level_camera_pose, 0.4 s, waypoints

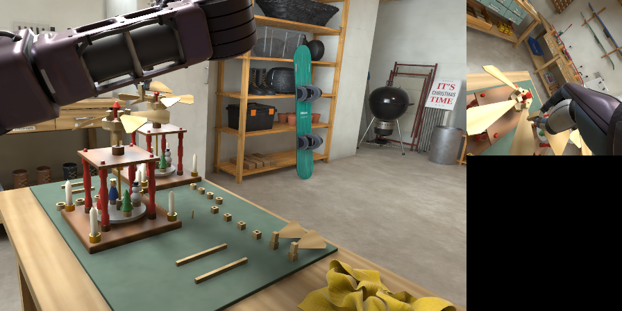R -202 65 801, 5 98 20, -90 -4 44, 1, tips 13 30 105, 14 49 106, 6 37 55, -9 35 49, -18 34 44. Base. Camera 422, 1 26 96, 100 -6 0
R450516450505598520410496544001t500500500i500500500m500500500r500500500l500500500 B500500500

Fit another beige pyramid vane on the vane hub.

R437522457503598522407495537000t502510498i501490497r500501500
